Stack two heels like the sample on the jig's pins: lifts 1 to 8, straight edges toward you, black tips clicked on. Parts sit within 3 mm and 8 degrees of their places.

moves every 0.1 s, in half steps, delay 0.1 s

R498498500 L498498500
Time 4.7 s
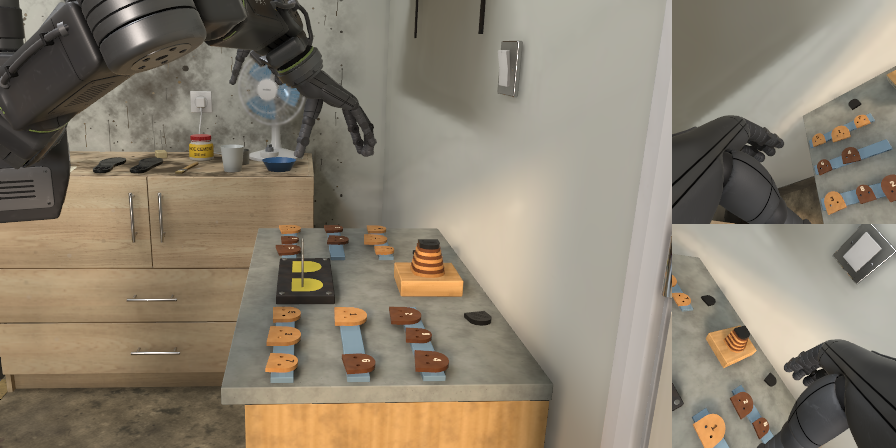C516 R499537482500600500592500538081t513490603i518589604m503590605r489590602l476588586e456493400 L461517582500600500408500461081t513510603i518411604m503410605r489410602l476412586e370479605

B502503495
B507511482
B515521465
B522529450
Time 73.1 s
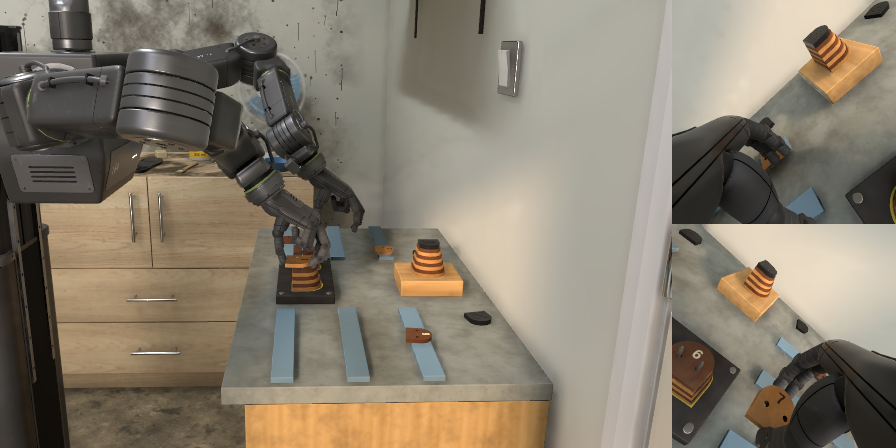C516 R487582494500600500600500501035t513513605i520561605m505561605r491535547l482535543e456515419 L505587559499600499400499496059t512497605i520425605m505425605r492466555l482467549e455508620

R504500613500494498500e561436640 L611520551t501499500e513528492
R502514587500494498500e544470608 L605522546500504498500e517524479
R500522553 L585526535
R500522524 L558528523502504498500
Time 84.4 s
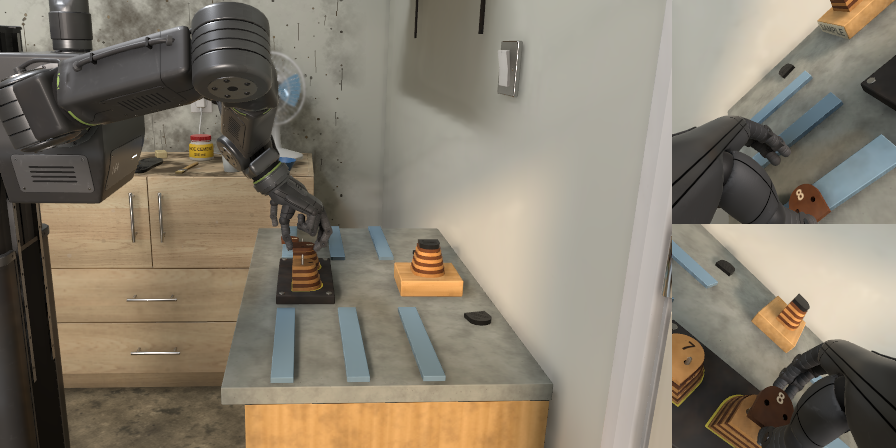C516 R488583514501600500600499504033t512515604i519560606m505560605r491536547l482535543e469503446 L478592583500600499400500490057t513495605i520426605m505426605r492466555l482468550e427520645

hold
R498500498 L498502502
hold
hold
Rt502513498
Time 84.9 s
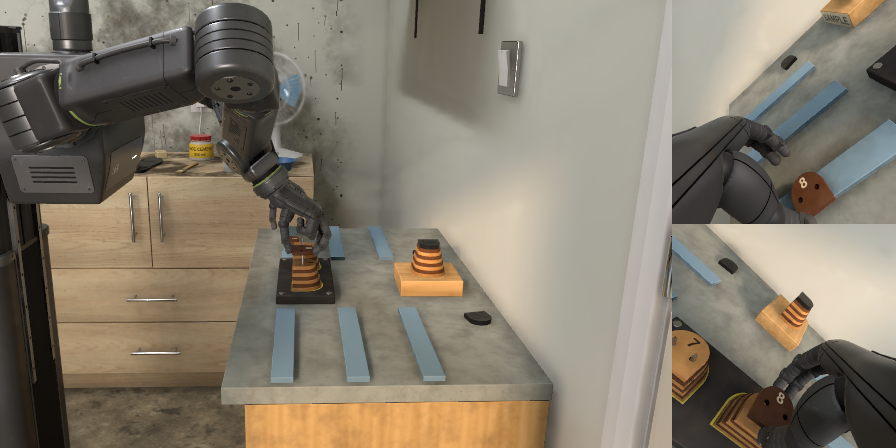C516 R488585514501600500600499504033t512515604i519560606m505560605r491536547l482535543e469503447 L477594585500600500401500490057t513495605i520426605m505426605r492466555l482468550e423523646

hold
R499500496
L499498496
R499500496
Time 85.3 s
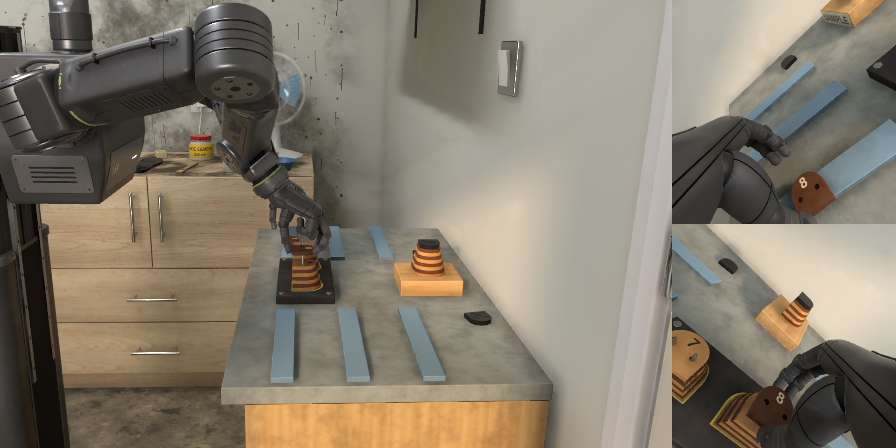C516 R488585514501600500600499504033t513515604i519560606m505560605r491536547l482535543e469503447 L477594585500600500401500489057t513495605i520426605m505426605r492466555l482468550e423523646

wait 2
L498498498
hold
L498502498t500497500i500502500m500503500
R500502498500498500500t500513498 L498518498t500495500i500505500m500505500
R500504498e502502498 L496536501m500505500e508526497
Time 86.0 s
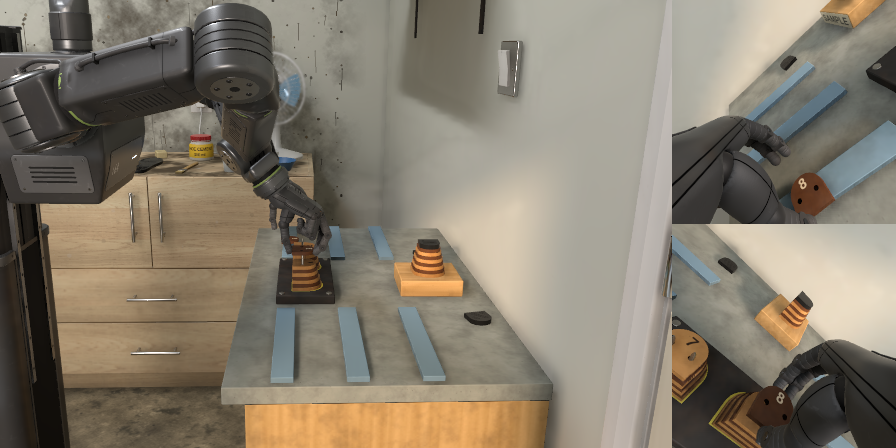C516 R488585514501600500600499504033t513515604i519560606m505560605r491536547l482535543e469503447 L477594584500600500401500490056t513495605i520426605m505426605r492466555l482468550e423522646

R500508498e502508500 L496542501502498500500t500496500i500505500m500505500e508530497
R500512498 L496536501t500496500i500505500m500505500e508524497
R500514500 L498522498t500496500i500505500m500505500
R498514498 Lt500496500i500505500m500505500
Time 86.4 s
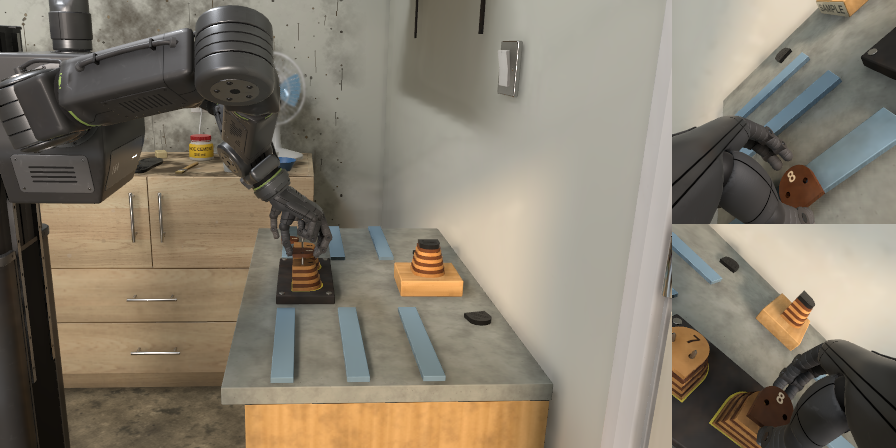C516 R488586513501600500600499505033t512515604i519560606m505560605r491536547l482535543e469504447 L477600585500600500401500489044t513489605i520433605m505433605r492466555l482468550e424526646

R498516498 L498504498t500496500i500505500m500505500
R498516498 Lt500496500i500506500m500505500
Lt500501500i500506500m500501500
Lt500496499i500501499m500501499
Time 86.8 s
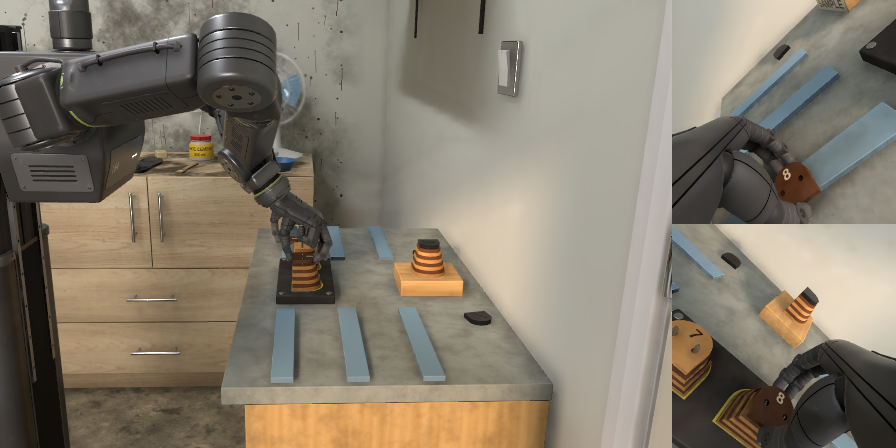C516 R488589513501600500600499505033t512515604i519560606m505560605r491536547l482535543e470506447 L477602585500600500401500489035t513486605i520439606m505438606r492466555l482468550e425527645

Lt501490499i499502499m500503499r500500498l500499499
Lt501485498i499504499m500505499l501500498
Lt501487498r500500497l501499498
Li499507499m500507498l501499498
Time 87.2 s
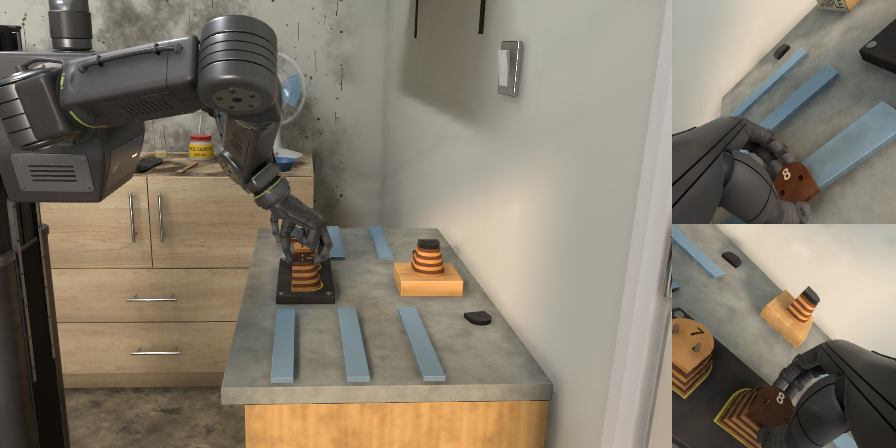C516 R488589514501600500600499505033t512515604i519560606m505560605r491536547l482535543e470506447 L477602585500600500401500489033t513484605i520439605m505439605r492466554l482467548e425527645

Lr500500498l501500498
Lr500500498l500500498
Rt500507499i500497499m500497499 L500488498
R498502498t500501500i500500501m500499500 L499470496r500500498l500500498
Rt500499500i500501500m500501500 L500452490
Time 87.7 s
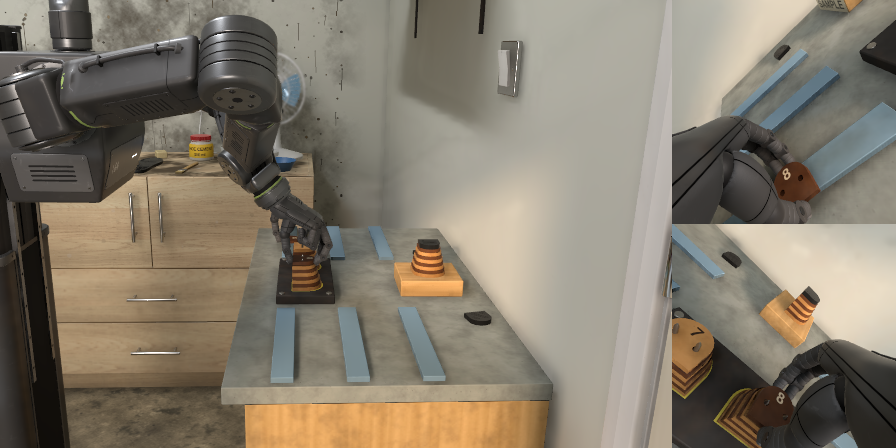C516 R488589514501600500600499505033t512514605i520561606m505560605r491536547l482535543e470506447 L477601585500600500401500489033t513485604i520439605m505439605r492466551l482467546e425527645

R498500498t500498500i500502500m500502500 L502444477500502500500r499500498l500499498
R499486492t500498500m500502500 L504444463
R499462480t500497500i500503500m500503500 L508452450500504500500
R507452454t500493500i500509500m500509500r500500501l500500502 L511460440r500499499l500499499
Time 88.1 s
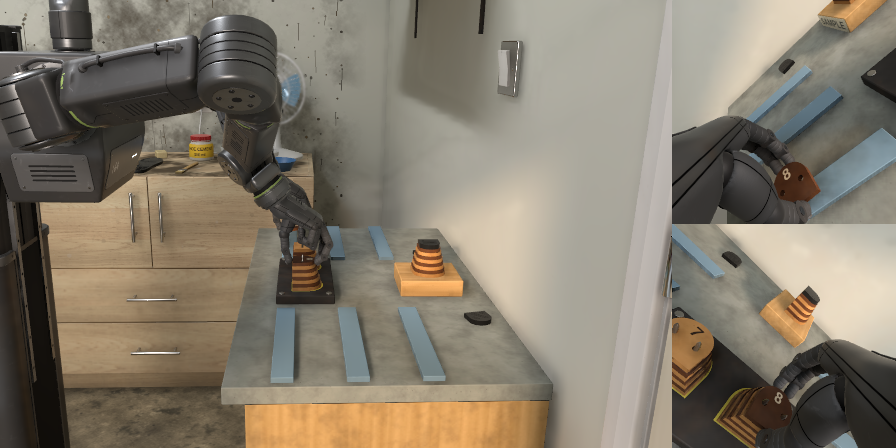C516 R488588513501600500600499505038t512512605i520563606m505562605r491536547l482535543e470506447 L478593581500600500401500489033t513485605i520439605m505439605r491466549l482466543e425524645

R520458422500500500500t500493500i500510500m500510500r501497503l500499503e455468418 L512468433e573480460
R545476412500498500500t500496500i500507499r500498505l501498503e453486410 L511470429500502500500e571478452
R579494423500494500500r500499503l500499504e463518423 L511470429e573474448
R609508444500492500500r500500502 L511470429500504500500t500488498r500499499e572466442
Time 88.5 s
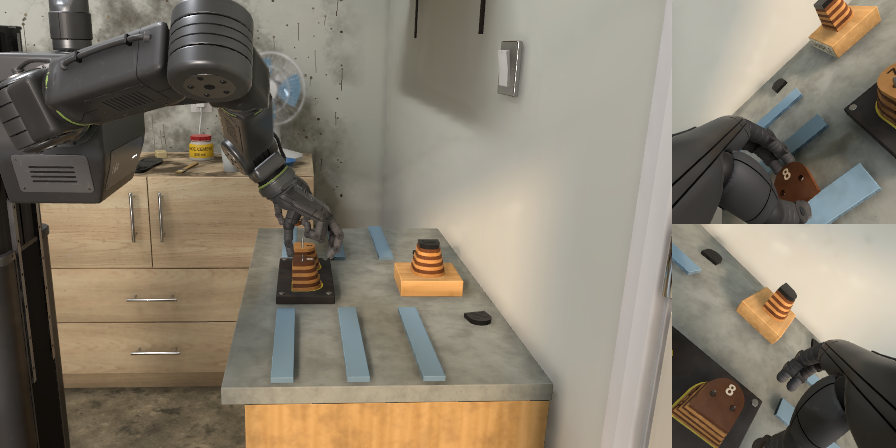C516 R493583502501600500600499506054t512505605i520573605m505572605r492534551l482533546e465502436 L480587571500600500400500491033t513485605i520439605m505439605r492465548l482465543e436522640

R626516462500490500500t501500500r500500502l500500503 L513472431e571454436
R633518471500488500500e507542493 L514474433e566448433
R634518475500488500500r500500502e513544506 L512474433500502500500e562446429
R634520475500488498500r500500502e519542519 L511476429500504500500e557446424
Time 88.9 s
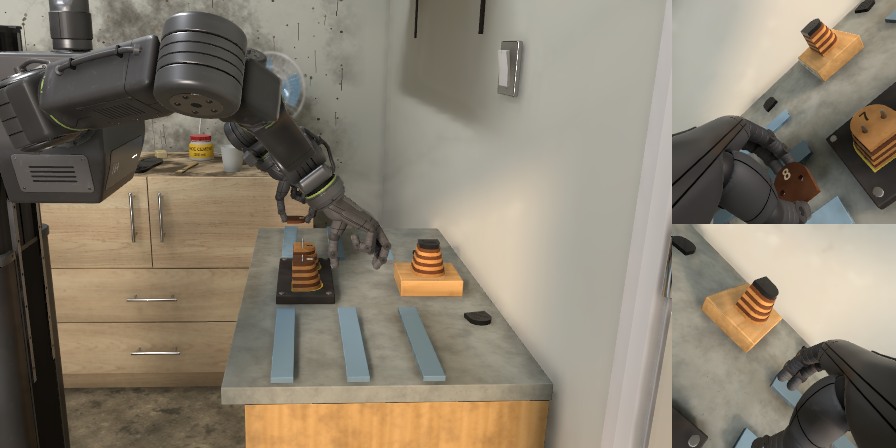C516 R513585496499600499599501512055t513505605i520573605m505573605r492534554l482533550e463506430 L482583560500600500400500492033t513485605i520439605m505439605r492465547l482465543e447515630

R636520474502488498500e526532534 L511480429e552446419
R636520476502488498500 L511486427e549448415
R636518476502490498500 L513492427500502500500e545452412
R632518479501490496500 L511500431e539458413
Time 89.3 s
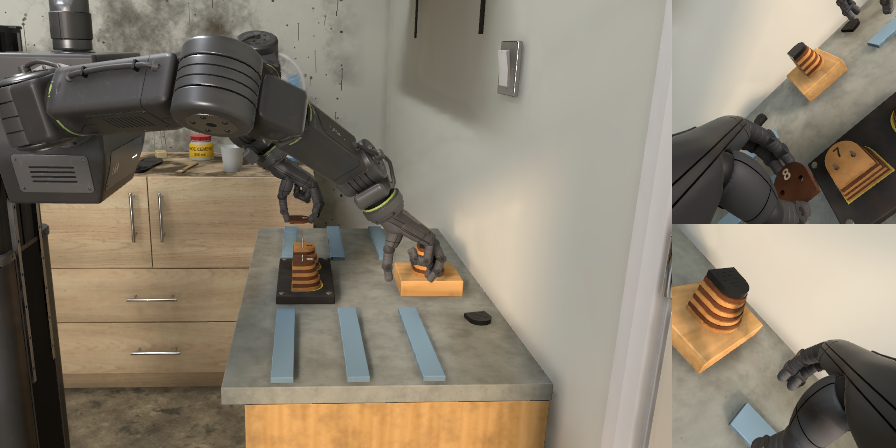C516 R534589492498600500598502518055t513505605i520573605m505573605r492534555l482533550e466512435 L485580548500600501400500494033t512485605i520439605m505439605r492465547l482465543e456506618

R628518480499490496500 L510512436500504498500e535476415
R611522484499488496500 L508520450
R585528488499488496500 L503524469
R554528493501490496500 L500520488
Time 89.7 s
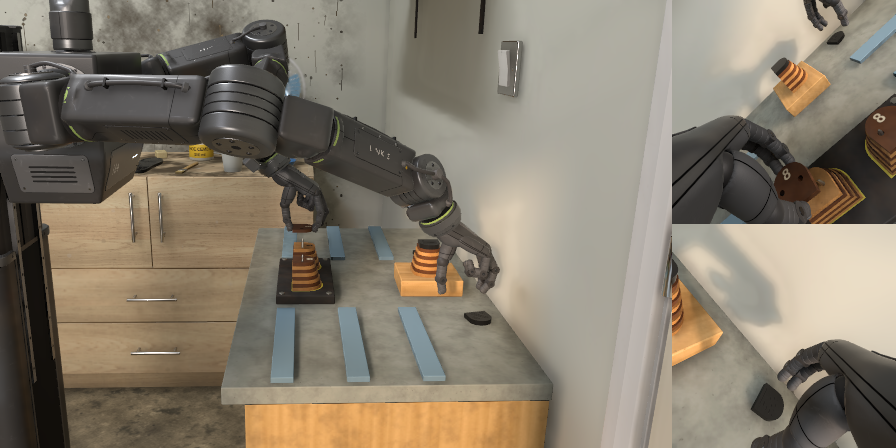C516 R554592488498600499597502524055t513505605i520573605m505573605r492534555l482533550e471520445 L487582538501600501400501495033t512485605i520439605m505439605r492465547l482465543e462501604

hold
hold
R500502502 L498500500500500500500
hold
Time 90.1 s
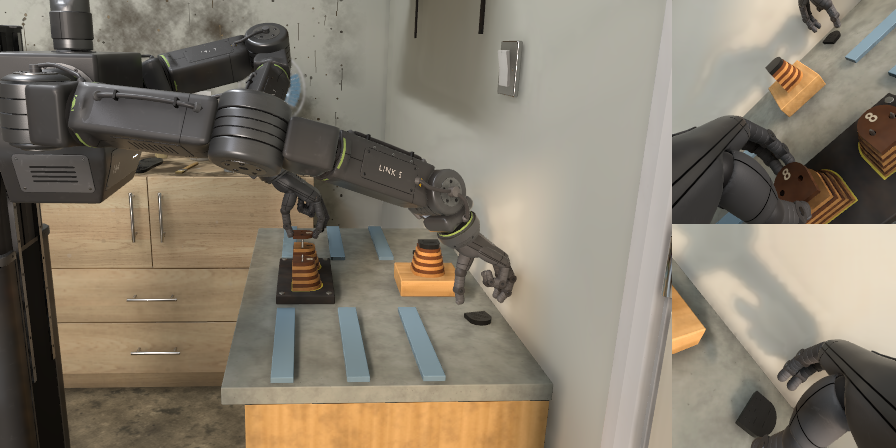C516 R560595487500600500596500528055t513505605i520573605m505573605r492534555l482533550e473527450 L487584538501600501400501496033t512485605i520439605m505439605r492465547l482465543e463503602

hold
R498520502500502500500t500502500i500496500m500497500 L500502500500498502500
R498538502500504500500t500505500i500494500m500495500 L500506502501496504500
R498546502m500495500 L502510502
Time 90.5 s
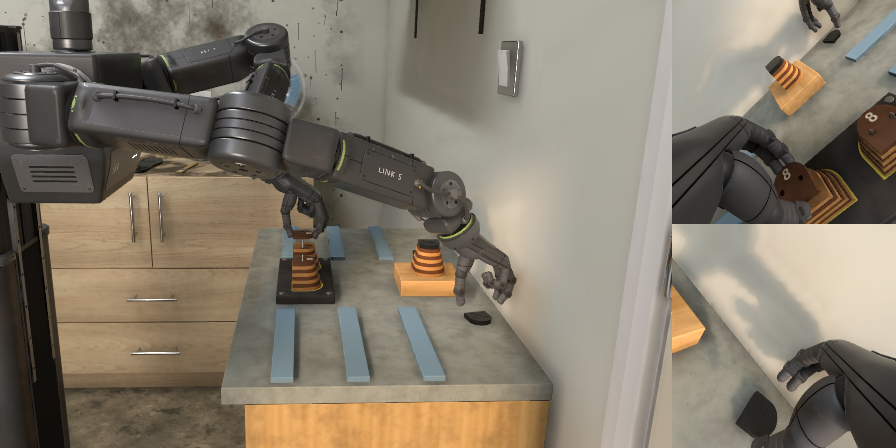C516 R560597487500600500596500527052t513506605i520571605m505571605r492534555l482533550e473528451 L487585538500600501400500495033t512485605i520439605m505439605r492465547l482465543e463503602

R496540503t500504500i500495500m500495500 L500512502
R496524501t500504500i500495500m500495500 L498514500
Rt500504500i500495500m500495500 L496514501
R496502501t500504500i500496500m500495500 L498514500
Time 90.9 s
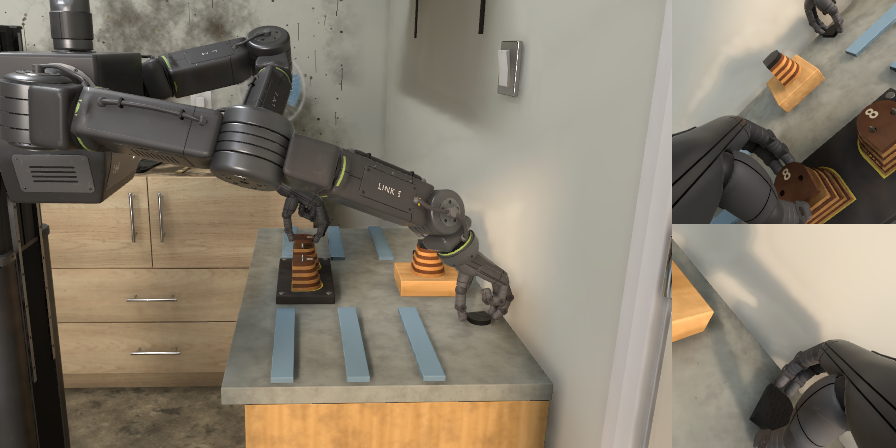C516 R560603488500600500597500526040t513512605i520564605m505564605r492534555l482533550e473532453 L487587538499600501400499494033t512485605i520439605m505439605r492465547l482465543e464504602

Rt500504500i500496500m500495500 L498514500
Rt500505500i500496500m500495500 L500512500
Rt500502500i500496500m500495500
Ri499500500m500499500 L498504500
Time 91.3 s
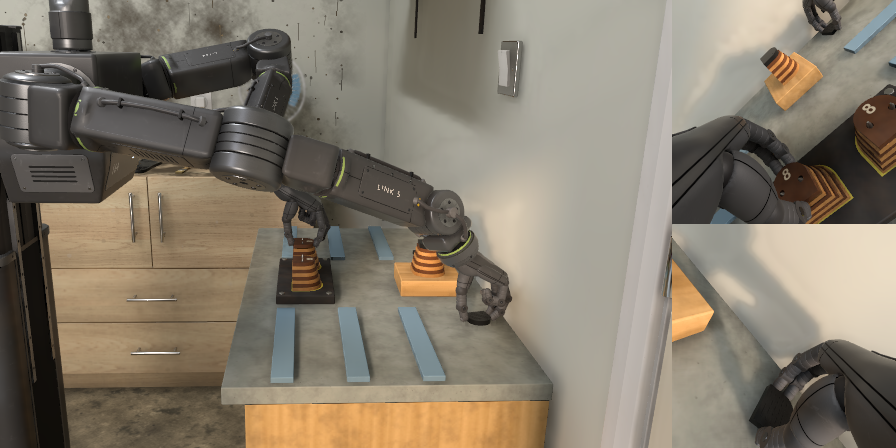C516 R560603488500600500597500526034t513514605i520560605m505560606r492534555l482533550e473532453 L487589538499600501400499494033t512485605i520440605m505440605r492465547l482465543e465506601

Rt500507499i500498500m500497499r500500499
Rt501513498i500496499m500496498r500500497l501500498
Rt501514498i500495499m500495498
Rt501514497i499494498m500493498l501500498
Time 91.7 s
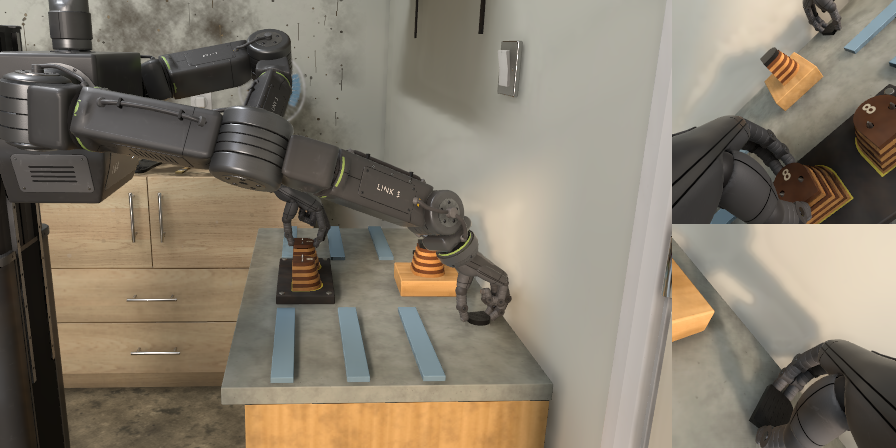C516 R560603488500600500597500526032t513515605i520559605m505559605r492534553l482533549e473532453 L487589538499600501400499494033t512485605i520440605m505440604r492465547l482465543e465506601

Ri499494499r500500498l501500498
R496490501r500500498 Lt501493499i500503500m500503500
R496472501r500500498l500500498 L496504501t500499500i500500501m500501500
R483452505500492500500 Lt500501500i500499500m500499500
R463438512500478500500r500500498l500500498 Lt500501500i500498499m500498500
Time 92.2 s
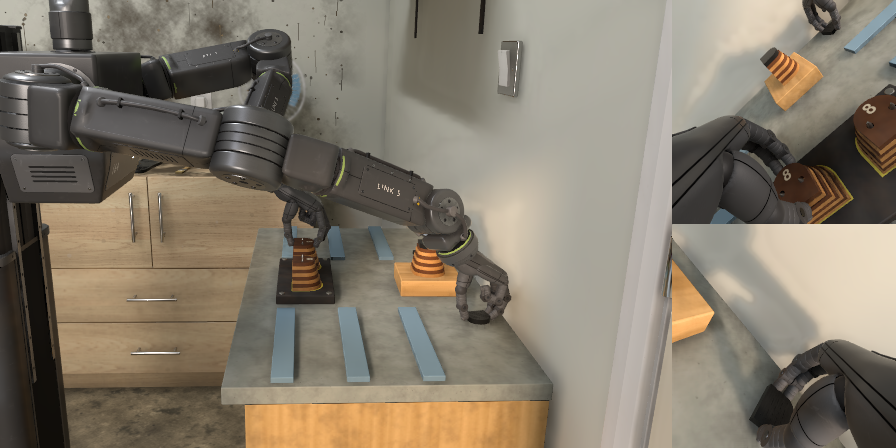C516 R560602488500600500597500526031t513515604i520559605m505559605r492534551l483533546e473532453 L487589538499600501400499494034t513486605i520439606m505440604r492465547l482465543e465506601

R440440520500464500500e487448441 L497490507t500501500i500497500m500497501
R422450529500456500500e481456434 L497466519t500502500i500497500m500496501
R408462533500452500500t500513498r500501499l500501499 L498452541t500507500i500491500m500489501r500500502l500501503
R402468536500452500500 L503456568i500490500m500490501r500501503e456466568
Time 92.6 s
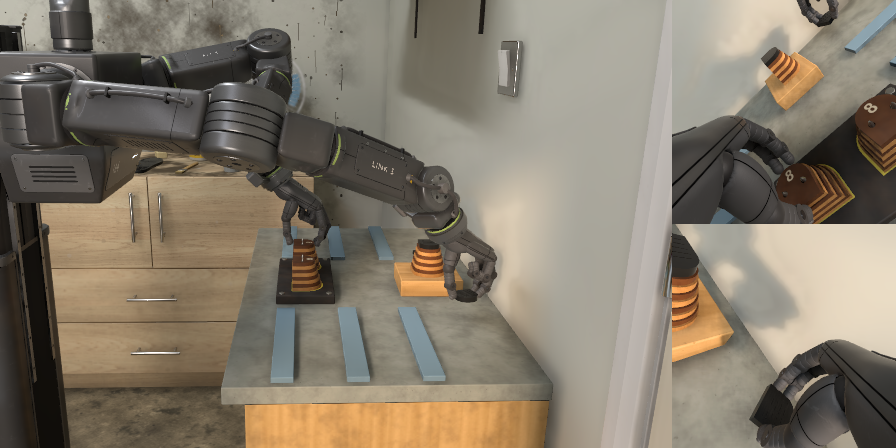C516 R553593490500600500591500541031t513516604i520559605m505559605r492533549l482533544e471524444 L487588538499600501400499494039t513488605i520436606m505437605r492465547l482465543e464505602

R400470536500452502500 L519474580500498500500i500493500r500501506l500501505e453478574
R400472536500450502500e476484453 L545492578500496500500e461494563
R400472536500450502500t501513498r499501499l500501499e477486457 L571504564500494500500e476504542
R400474536502450502500e478488463 L588512547500494500500r500500502l500500501e492528528
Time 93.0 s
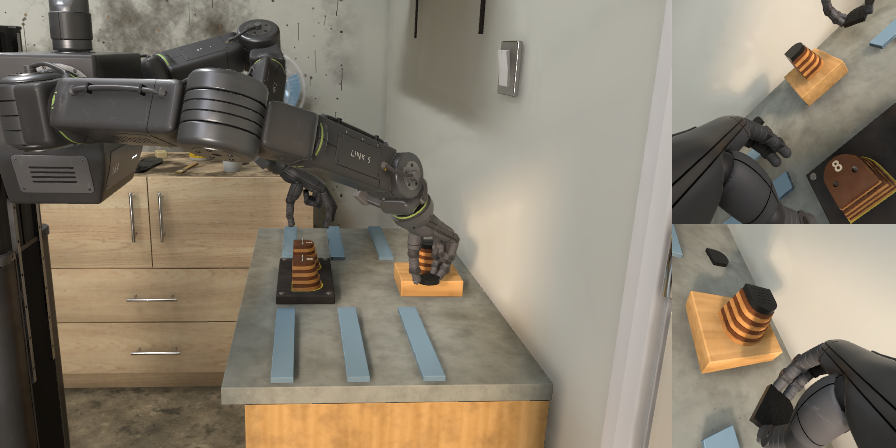C516 R538589496501600499578500563031t513515604i520559605m505559605r492534548l482534544e467520434 L490582550499600501400499493055t512494605i520427606m505427606r492466553l482466548e457501613

R400474534502450502500 L597514537500494498500l500500501e502538514
R400474534500450502500 L600516533500494498500r500500502
R400474534500450502500 L602516530500494498500
R400474536500450502500 L604518530500492498500l501501501
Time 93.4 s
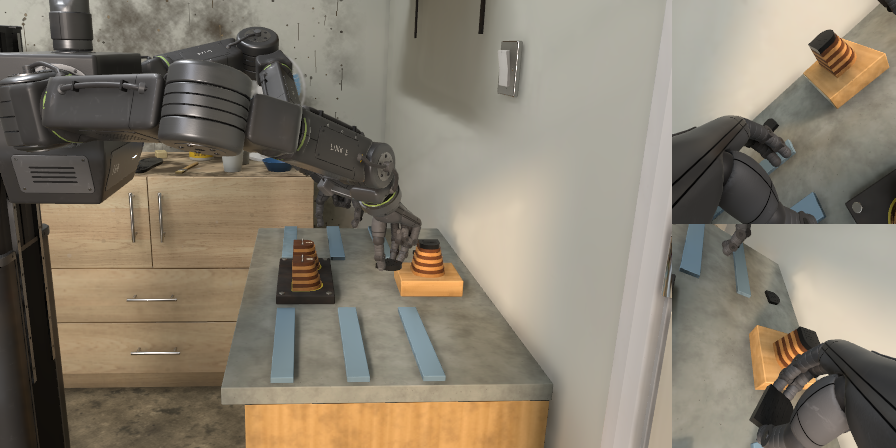C516 R522585501501600500558500582031t513515605i520559605m505559605r491535547l482535543e463517428 L505585556498600500401498490055t513495605i520427606m505427606r492466555l482466549e456505617

R400474536500452502500 L604518528500492498500
R400476536500452502500e492498489 L604518528e525524468
R400480534500450502500e495498493 L604518528499494496500e526522461
R398486536500450502500e497500496 L604516528499494496500e528530459
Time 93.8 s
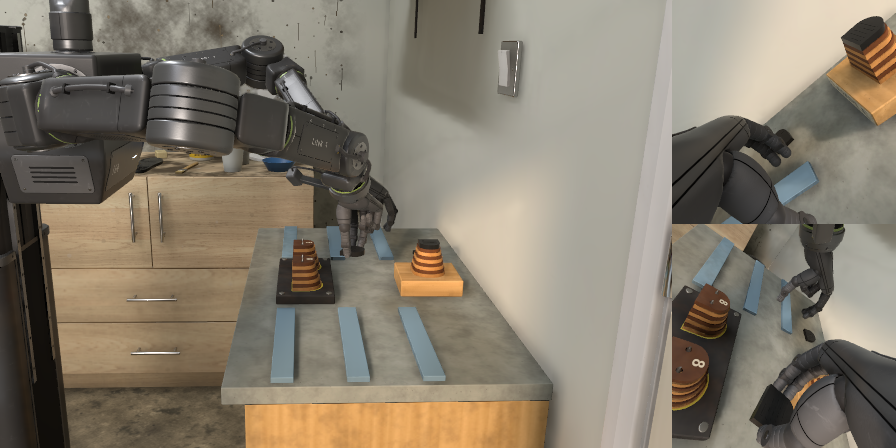C516 R507581507501600500534500594031t513515605i520559605m505559605r491535547l482535543e461517425 L522588561498600500401498486055t513495605i520427606m505427606r492466556l482467550e459510614

R402496534500450502500e502508502 L602516528499492496500e529536455
R412508532500450502500e507516507 L602518528499492496500e529542451
R431518525500458502500 L591524524499492496500e530548447
R456524515 L574530519e526548449
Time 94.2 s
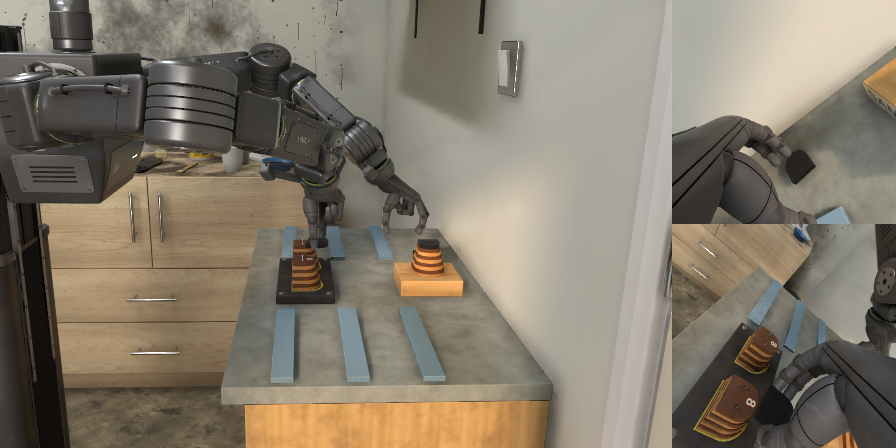C516 R492580512501600499508500600031t513515605i520559605m505559605r491535547l482535543e461517425 L539591566499600500402499482055t513495605i520427606m505427606r492466556l482467550e464514607

R477520508 L548528511502494498500
R490512504 L525518506
hold
L500502498500500498500
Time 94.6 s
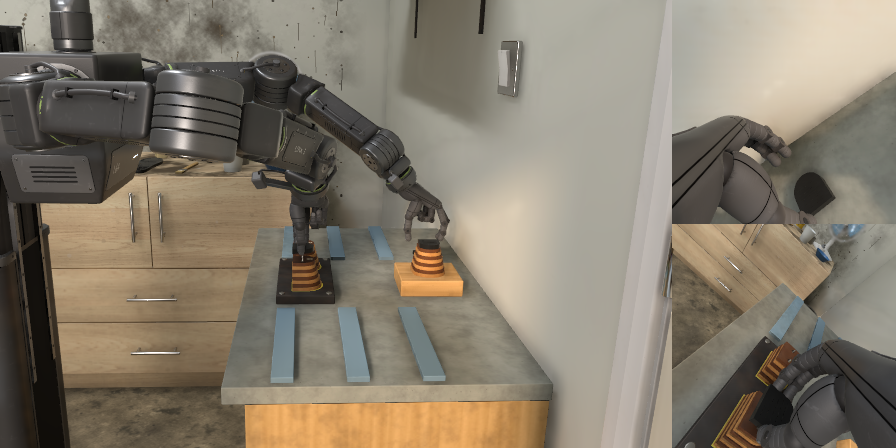C516 R487583514500600500496500600031t513515605i520559605m505559605r491535547l482535543e462520426 L549595569499600500402499479055t513495605i520427606m505427606r492466556l482467550e467520601

L498500498
hold
hold
hold
hold
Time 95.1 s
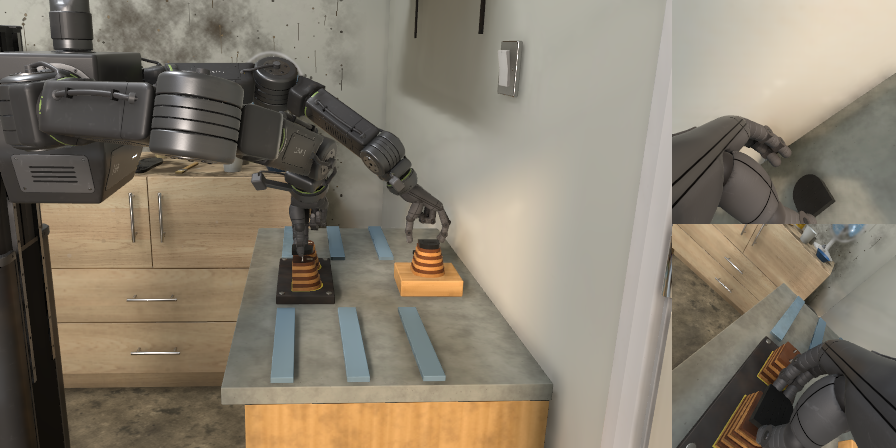C516 R486584514500600500496500600032t513515605i520559605m505559605r491535547l482535543e462520426 L549596569500600500402500479055t513495605i520427606m505427606r492466556l482467550e467520600

L496498503
R498498502
hold
L498498500
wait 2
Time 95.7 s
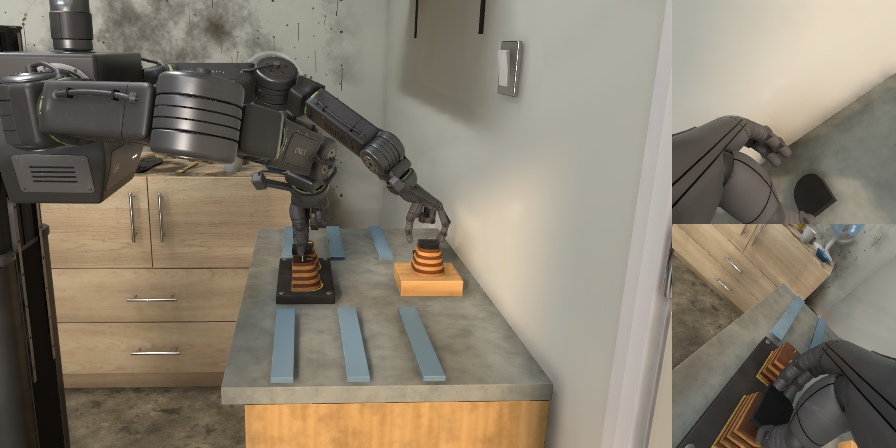C516 R487583515500600500496500600032t513515605i520559605m505559605r491535547l482535543e462520426 L549596569500600500402500479055t513495605i520427606m505427606r492466556l482467550e467520601

R498502498 L496518499t500498500i500501500m500503500
R497504496500498500500 L496534499t500496500i500504500m500505500
R497508496 L496542501t500496500m500505500
R500510498 L496538501t500496500i500504500m500505500
R498512500 L496524501t500496500i500504500m500505500
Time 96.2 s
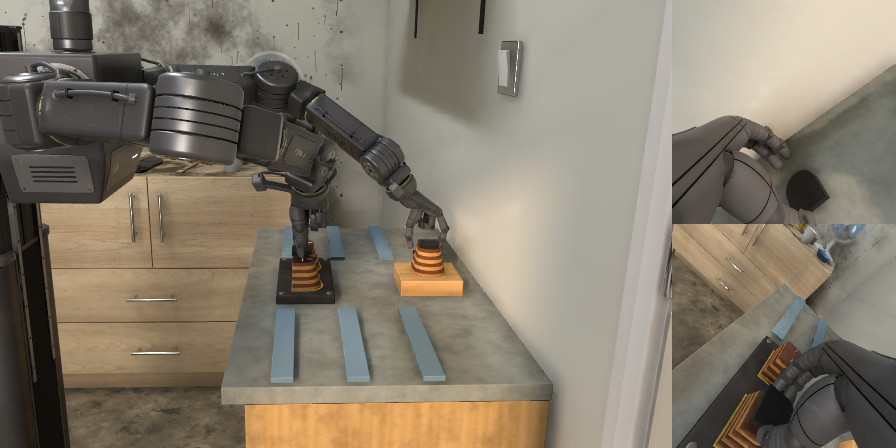C516 R486584514500600500496500600032t513515605i520559605m505559605r491535547l482535543e462520426 L549599569500600500402500479050t513492605i520430606m505431606r492466556l482467550e467523600

R498512500 Lt500496500i500505500m500506500
R496510501 Lt500496500i500505500m500506500
Lt500496500i500506500m500506500
Lt500496500i500506500m500506500
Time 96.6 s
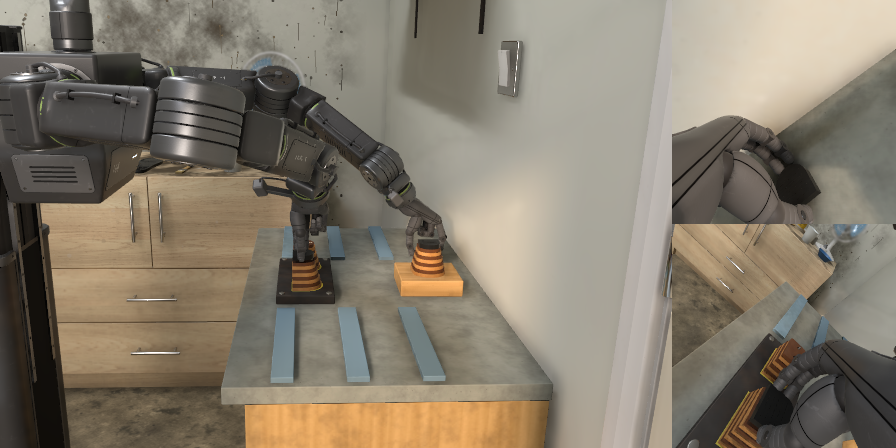C516 R487586514500600500495500600032t513515605i520559605m505559605r491535547l482535543e462521426 L549603569500600500402500479038t513487605i520436606m505438606r492466556l482467550e467525599

Lt500499500i500506500m500501500
Lt500500499i500507500
Lt500497499i500502499m500503499
Lt500490499i499503499m500505499r500500499l500500499
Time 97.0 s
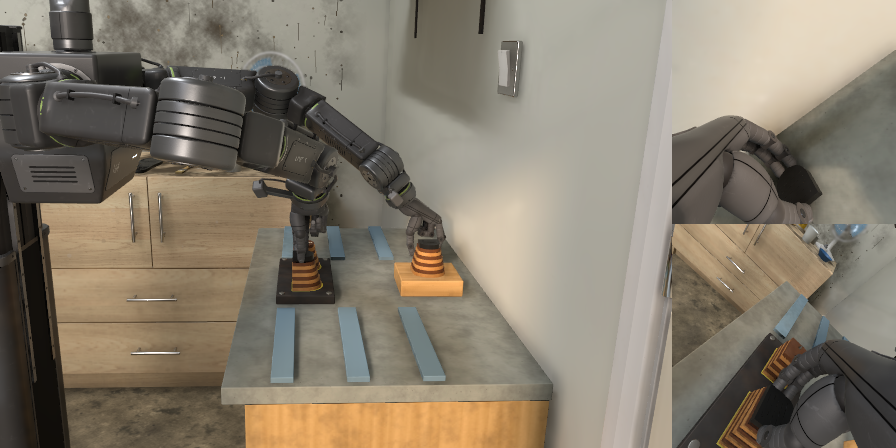C516 R487586514500600500495500600032t512515605i520559605m505559605r491535547l482535543e462522426 L549603569500600500402500479033t513487605i520442606m505441606r492466556l482467550e467525599

Lt501486498i499504498m500506498r500500497l500500498
Lt501485498i499506499m500506498
Lm500507498l501500498
Rt501507499i500497499m500497499 Li499507499r500500498l501499498
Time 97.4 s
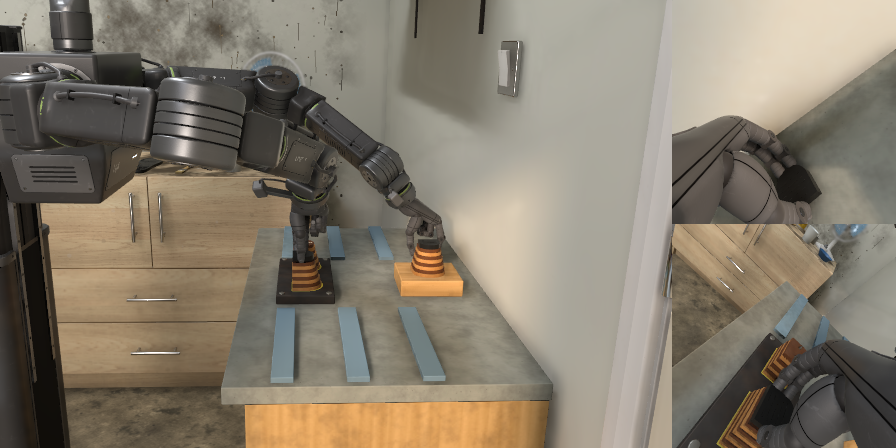C516 R487586514500600500495500600032t512515605i520559605m505559605r491535547l482535543e462522426 L549603569500600500402500479031t513485604i520442605m505442605r492466553l482467548e467525599

Rt501500500i500499500m500499500 Lr500500498
Rt500499500i500501500m500501500
Rt500498500i500502500m500501500 Lr500500498l500500498
Rt500498500i500502500m500502500
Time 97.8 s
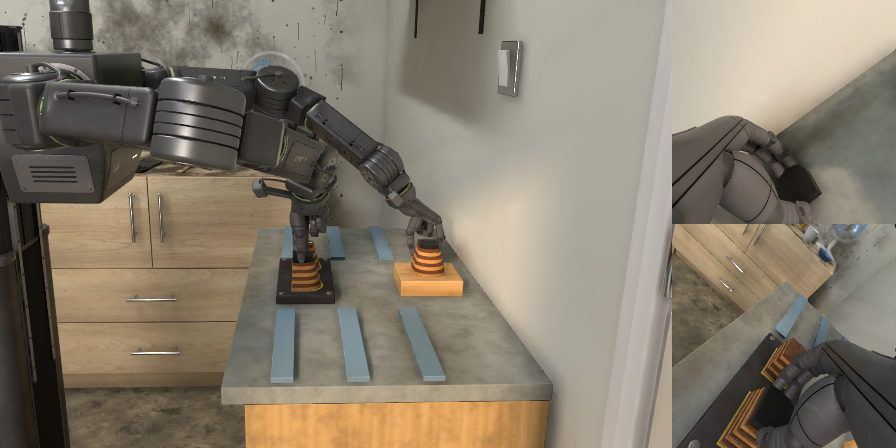C516 R487586514500600500495500600035t512513605i520561605m505561606r491535547l482535543e462522426 L549603569500600500402500479030t513485605i520442606m505442606r492466551l483466546e467525599

Rt500497500i500503500m500503500
Rt500497500i500505500m500506500r500499503l500500501 Lr500500498l500500498
Rt500499500l500498505
Ri500503500r501498504l500499503
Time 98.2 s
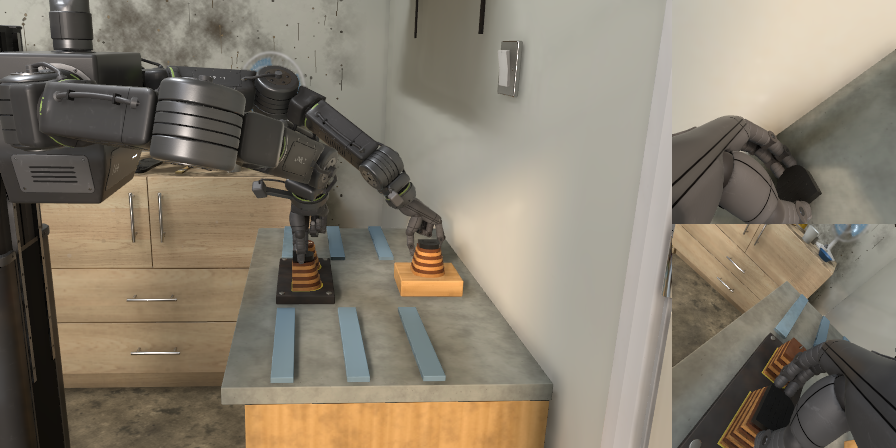C516 R486587514500600500495500600042t512511605i520565605m505566606r491534549l482535544e462522426 L549603569500600500402500479030t513485605i520442606m505442606r492466549l482466544e467525599

Rr500500505
R498490500l501499502 Lr499499499l500499500
R498476500l501499503
R501472484r500500502
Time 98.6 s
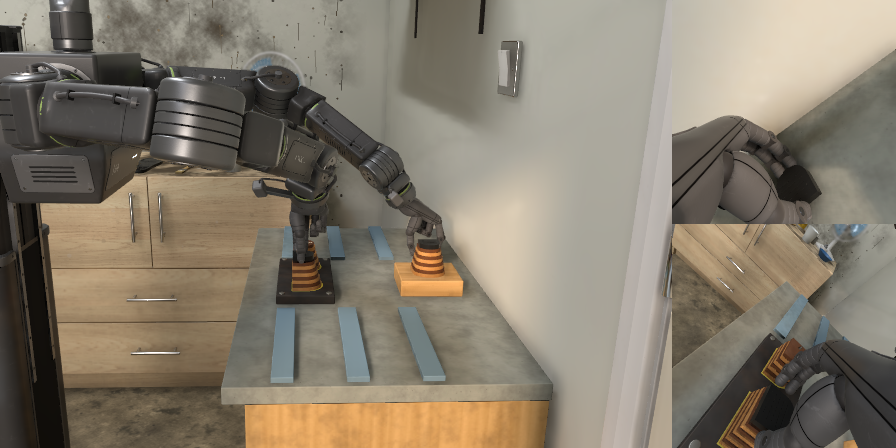C516 R487586514500600500495500600044t512511605i520567605m505567606r491534554l482533547e462522426 L549603569500600500402500479030t513485605i520442606m505442606r492465548l482466543e467525599

R505480457
R506496446l500500501
R504510459 Lr500499499
R501520480
